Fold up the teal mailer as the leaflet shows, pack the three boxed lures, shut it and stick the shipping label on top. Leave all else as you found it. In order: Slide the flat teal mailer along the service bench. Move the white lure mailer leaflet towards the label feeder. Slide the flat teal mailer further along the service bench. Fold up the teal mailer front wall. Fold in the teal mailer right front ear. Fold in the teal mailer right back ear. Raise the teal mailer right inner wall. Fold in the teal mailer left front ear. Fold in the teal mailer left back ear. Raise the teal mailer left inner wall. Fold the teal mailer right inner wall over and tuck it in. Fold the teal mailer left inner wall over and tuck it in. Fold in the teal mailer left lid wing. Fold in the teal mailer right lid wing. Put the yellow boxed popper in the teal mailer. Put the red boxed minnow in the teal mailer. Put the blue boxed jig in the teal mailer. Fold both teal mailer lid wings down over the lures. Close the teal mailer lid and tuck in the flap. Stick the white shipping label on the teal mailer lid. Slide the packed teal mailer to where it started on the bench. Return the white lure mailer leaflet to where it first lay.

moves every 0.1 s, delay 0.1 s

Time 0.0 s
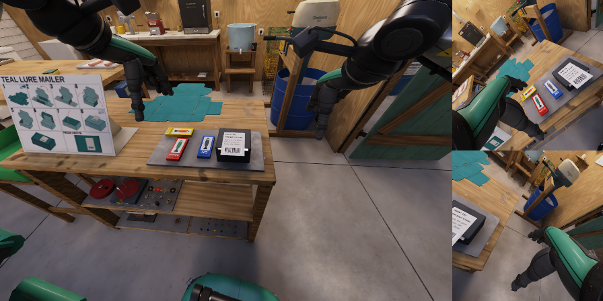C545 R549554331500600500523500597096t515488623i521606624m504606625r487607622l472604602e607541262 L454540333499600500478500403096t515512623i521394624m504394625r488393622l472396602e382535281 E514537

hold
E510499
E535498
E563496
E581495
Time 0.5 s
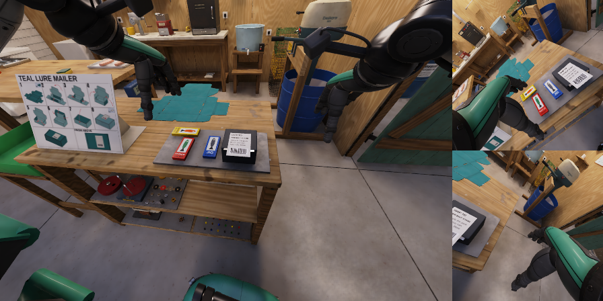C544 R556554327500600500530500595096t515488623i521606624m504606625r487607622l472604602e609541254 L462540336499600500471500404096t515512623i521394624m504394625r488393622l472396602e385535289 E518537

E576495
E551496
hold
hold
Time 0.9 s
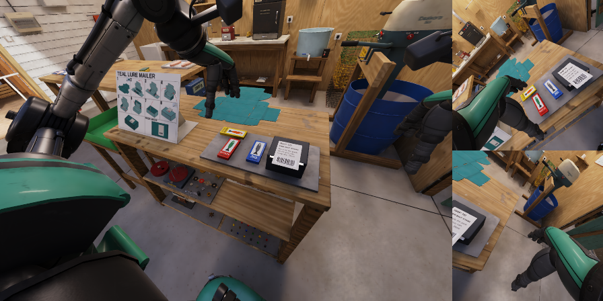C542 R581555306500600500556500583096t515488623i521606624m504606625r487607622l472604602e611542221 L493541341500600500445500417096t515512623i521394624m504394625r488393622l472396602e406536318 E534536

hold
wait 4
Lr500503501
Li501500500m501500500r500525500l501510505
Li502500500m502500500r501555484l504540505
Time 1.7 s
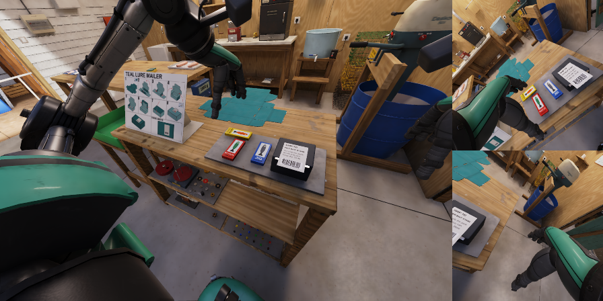C542 R582555305500600500557500582096t515488623i521606624m504606625r487607622l472604602e611542219 L495541341500600500443500418096t515512623i521394624m504394625r488394622l472396602e408536320 E536535

Li502500500r502557458l507561483
Lr502535448l506549456
Lr501510464l503521458
Lr501501486l500502476
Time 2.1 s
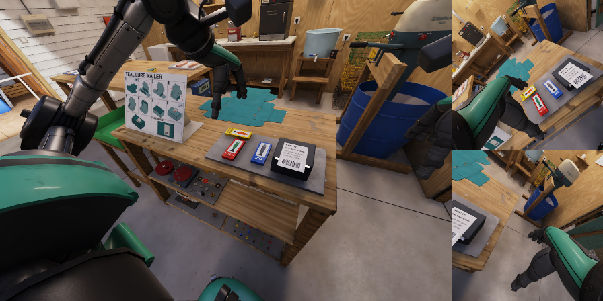C542 R582555305500600500557500582096t515488623i521606624m504606625r487607622l472604602e611542219 L495541341500600500443500418096t515512623i523394624m506394625r490460574l479462574e408536320 E536535

Lr500499497
Lr500500499l500499497
Rr500498500
Ri501500500m501500500r500475500l501490505 Ll501500499
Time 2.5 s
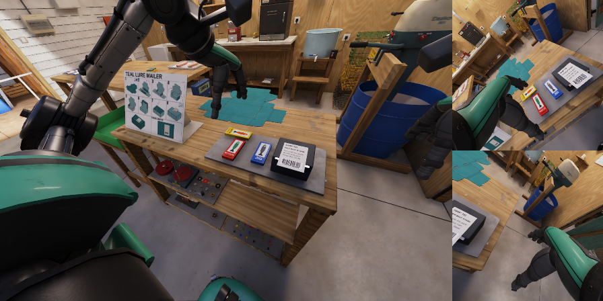C542 R582555305500600500557500582096t515488623i521606624m504606625r487607622l472604602e611542219 L495541341500600500443500418096t515512623i523394624m506394625r490459567l478461561e408536320 E536535

Ri502500500m502500500r501445484l504460505
Ri502500500r502443458l507439483
Rr502465448l506451456
Rr501489468l503479458
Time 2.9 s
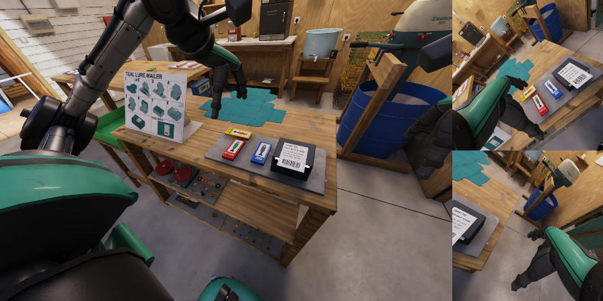C542 R582555305500600500557500582096t515488623i523605624m506606625r489544591l477548596e611542219 L495541341500600500443500418096t515512623i523394624m506394625r490460566l479461560e408536320 E536535

Rl500497478
Rr501500498l500501492
R500498500r501500498 L500499500
R499492499r500500498l500501497e500487496 L499493499e503499501
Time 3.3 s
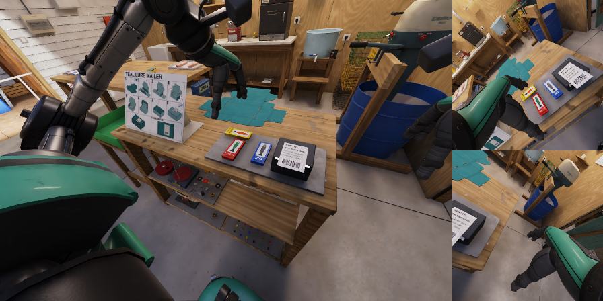C542 R582555305500600500557500582096t515488623i523606624m506606625r490539570l478538562e611542219 L495541341500600500443500418096t515512623i523394624m506394625r490460566l479461560e408536320 E536535

R499483499r500501497e499474493 L499483498e505494501
R499475499501500499500r500500498e498465491 L499475498501500499500e506488500
R499474498r500500499e497466492 L499474499e508487501
R500476499500500500500e497468493 L500476500e510488502
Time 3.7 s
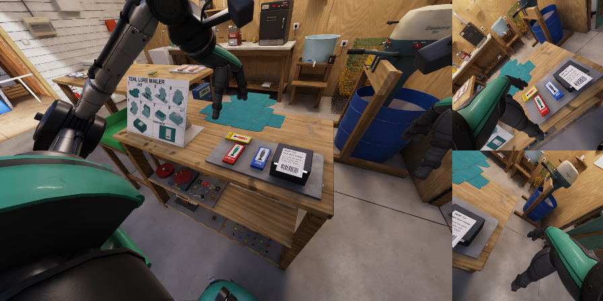C541 R584554306500600500557500582096t515488623i523606624m506606625r490540567l478539559e612538219 L496540343500600501443501418096t515512623i523394624m506394625r490460566l479461560e411540322 E536535

R501481501e497472494 L501481501e509489501
R501489502e497478494 L502489502499500501500e504490498
R501497501e498488496 Le503497499
R500500500500500501500
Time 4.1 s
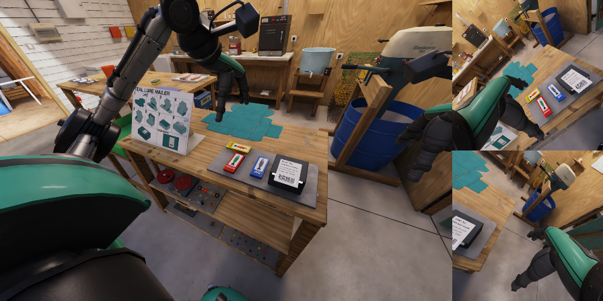C539 R586556310500600500557500582096t515488623i523606624m506606625r490540567l478539559e613536219 L499542347500600501443500418096t515512623i523394624m506394625r490460566l479461560e417545326 E536535

hold
R501498501500500500500
hold
hold
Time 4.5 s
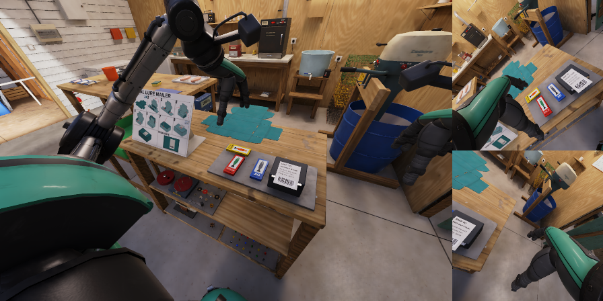C539 R586557310499600500558500582096t515488623i523606624m506606625r490540567l478539559e613537219 L499543347499600500443500418096t515512623i523394624m506394625r490460566l479461560e418546326 E536535

R498500499500500501500
R497502499499500503500
R496506500498500506500
R495509500498500509500e501500497
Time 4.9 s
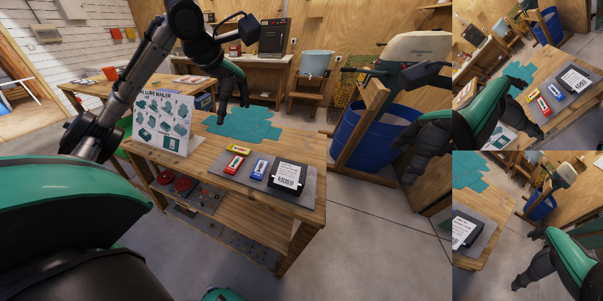C539 R586558310497600499557503582096t515488623i523606624m506606625r490540567l478539559e613537220 L499543347499600500443500418096t515512623i523394624m506394625r490460566l479461560e418546326 E536535

R493511500497501513500e501499497
R491512499497502516500e501500496
R489512499497502519500e501502495
R487512500496503522500e501503495
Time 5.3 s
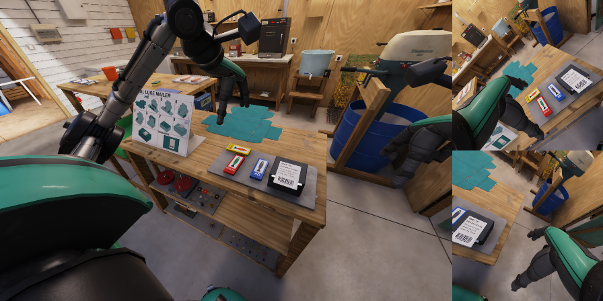C539 R582562310480598495557515581096t515488623i523606624m506606625r490540567l478539559e613537218 L499543347499600500443500418096t515512623i523394624m506394625r490460566l479461560e418546326 E536535

R486511500496505525500e501503495
R485508501496506528500e502503493
R486504503496508531500e502503493
R488499505496511534500e502504492
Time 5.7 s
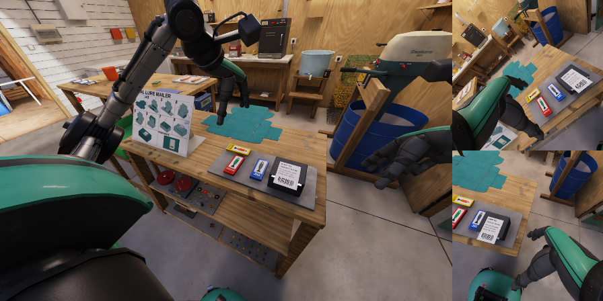C539 R574566310443581492551543575096t515488623i523606624m506606625r490540567l478539559e614538215 L499543347499600500443500418096t515512623i523394624m506394625r490460566l479461560e418546326 E536535

R491493507496514536500e502504490
R496488510496516538500e501505492
R504482515496519540500e501504491
R514478518496522541500e501505490
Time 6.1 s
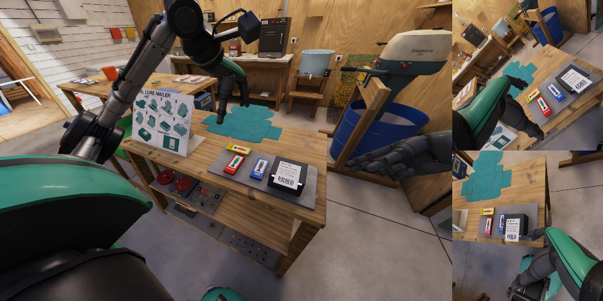C539 R570562314409541504535570562096t515488623i523606624m506606625r490540567l478539559e614540212 L499543347500600501443500418096t515512623i523394624m506394625r490460566l479461560e418546326 E536535

R526476521496525542500e502504489
R539475523496527543500e501505489
R553477523496529544500e501505489
R566479521496531544500e501504488
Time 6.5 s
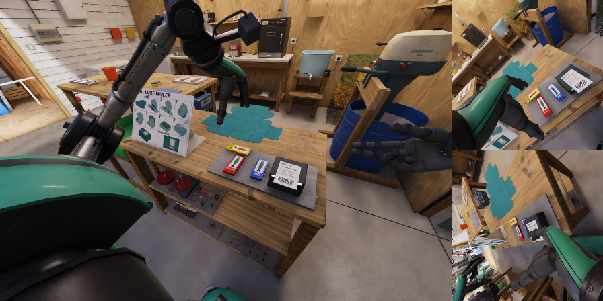C539 R579551323406491534510586550096t515488623i523606624m506606625r490540567l478539559e615542209 L499543347499600500443500418096t515512623i523394624m506394625r490460566l479461560e418546326 E536535

R579485516496533543500e501505487
R591491510496534543500e501504488
R599498503497535543500e500505488
R605506494498535543500e500505490
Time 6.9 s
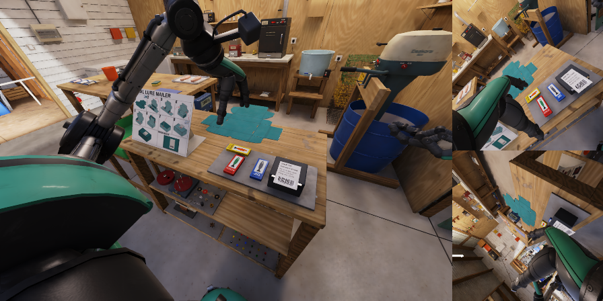C539 R613543332452448570477585548096t515488623i523606624m506606625r490540567l478539559e615543204 L499543347500600501443500418096t515512623i523394624m506394625r490460566l479461560e418546326 E536535

R607511485499536544500e500504491
R607518476499536544500e500505492
R603525467501536544500e499507493
R595531459502535545500e499508494
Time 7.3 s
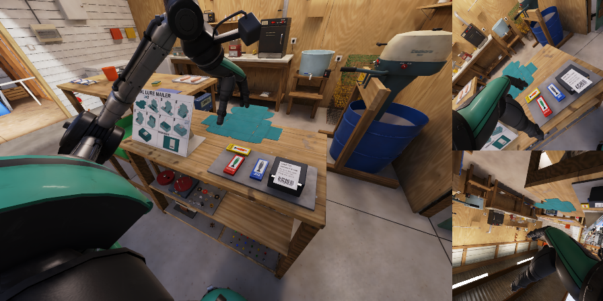C539 R660547327528443577458565563096t515488623i523606624m506606625r490540567l478539559e615545201 L499543347500600501443500418096t515512623i523394624m506394625r490460566l479461560e418546326 E536535

R584536454504534545500e499507496
R571542452505532545500
R556547452506530544500
R542548454506528543500
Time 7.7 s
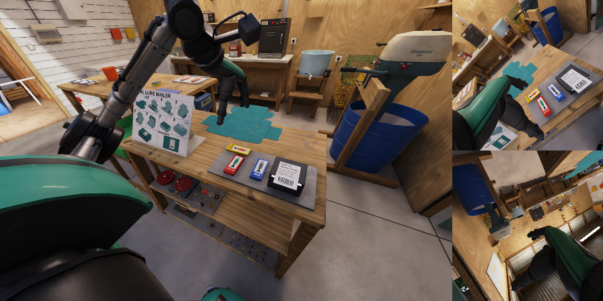C539 R702566305590486541464530588096t515488623i523606624m506606625r490540567l478539559e615549200 L499543347499600501443500418096t515512623i523394624m506394625r490460566l479461560e418546326 E536535

R529549458507524541500
R517545463508521538500e499507501
R508542469507519535500e498510501
R501538475506516531500e498509502
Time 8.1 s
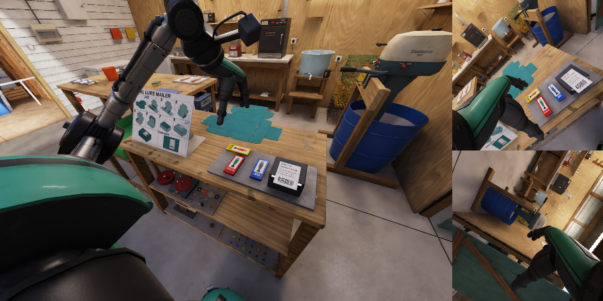C539 R712589286592538511486505599096t515488623i523606624m506606625r490540567l478539559e614552199 L499543347499600501443500418096t515512623i523394624m506394625r490460566l479461560e418546326 E536535

R497531480506513526500
R494524485505510522500
R494518489504508517500
R495512493503505512500
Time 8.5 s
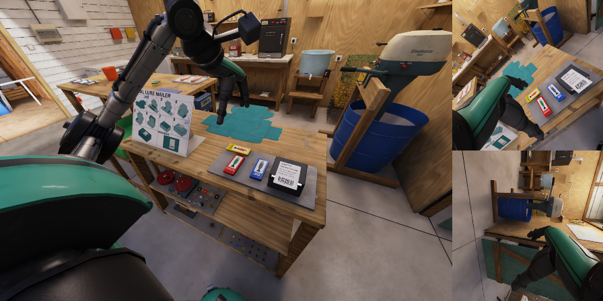C539 R711601278575566500503496600096t515488623i523606624m506606625r490540567l478539559e614553199 L499543347500600500443500418096t515512623i523394624m506394625r490460566l479461560e418546326 E536535

R497507496502503507500
R498503498
hold
hold
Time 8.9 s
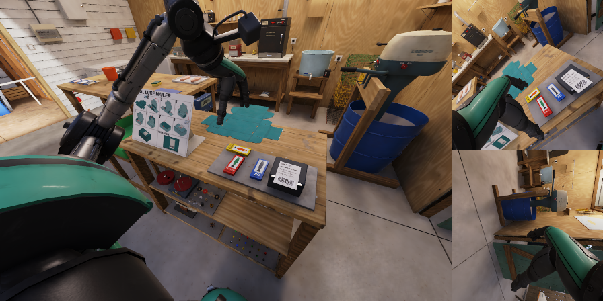C539 R709605276567574499509493599096t515488623i523606624m506606625r490540567l478539559e613554199 L499543347499600500443500418096t515512623i523394624m506394625r490460566l479461560e418546326 E536535

hold
B501501501
B503506504
R500499501 B507514509
